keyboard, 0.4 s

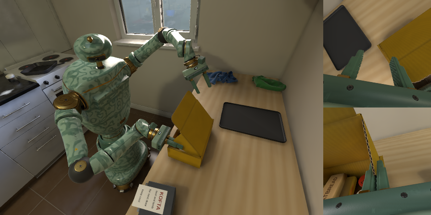R 46 559 402, 89 13 -43, -44 0 -90, 2. L 178 407 628, 42 83 -36, -90 32 -30, 54. Base. Camera 670, -5 63 77, 100 7 0

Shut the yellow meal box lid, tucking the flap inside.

R> x2 L> a39 r22 s74 i15 e9 j6 z12
